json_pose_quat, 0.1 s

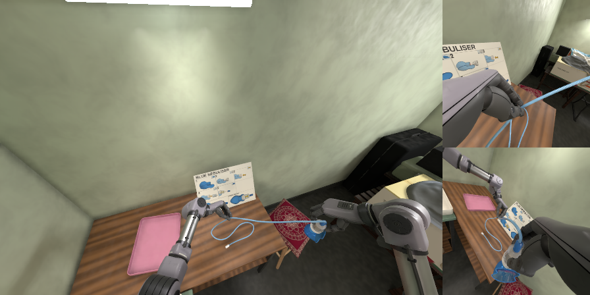R 516 -335 463, -5 8 -100, 61 79 3, 27, tips 15 29 124, 23 72 125, 5 71 125, -12 43 56, -28 40 51. L 620 5 238, -24 -70 -67, -95 30 3, 1, tips 15 -36 126, 21 -52 126, 5 -51 127, -11 -47 121, -28 -48 109. Base. Head 6 40. Camera 245 9 1028, 76 8 -64, 10 -99 0
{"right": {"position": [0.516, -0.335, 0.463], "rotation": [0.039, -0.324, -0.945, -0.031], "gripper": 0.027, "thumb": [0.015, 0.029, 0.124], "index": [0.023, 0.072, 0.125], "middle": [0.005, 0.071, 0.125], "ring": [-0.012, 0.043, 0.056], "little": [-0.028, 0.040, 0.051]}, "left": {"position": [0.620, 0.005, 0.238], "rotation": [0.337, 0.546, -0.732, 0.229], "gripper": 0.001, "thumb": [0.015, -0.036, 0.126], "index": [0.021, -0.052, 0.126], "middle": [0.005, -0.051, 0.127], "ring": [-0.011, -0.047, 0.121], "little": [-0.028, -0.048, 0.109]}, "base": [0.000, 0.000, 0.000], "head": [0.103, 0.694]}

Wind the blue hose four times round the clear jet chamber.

{"right": {"position": [0.507, -0.335, 0.461], "rotation": [0.055, -0.330, -0.942, -0.031], "gripper": 0.013, "thumb": [0.021, 0.070, 0.104], "index": [0.021, 0.048, 0.117], "middle": [0.005, 0.048, 0.115]}, "left": {"position": [0.620, 0.006, 0.237], "rotation": [0.335, 0.544, -0.734, 0.230], "gripper": 0.000, "thumb": [0.017, -0.057, 0.118], "index": [0.020, -0.043, 0.122], "middle": [0.005, -0.042, 0.123], "little": [-0.029, -0.049, 0.109]}, "head": [0.101, 0.694]}
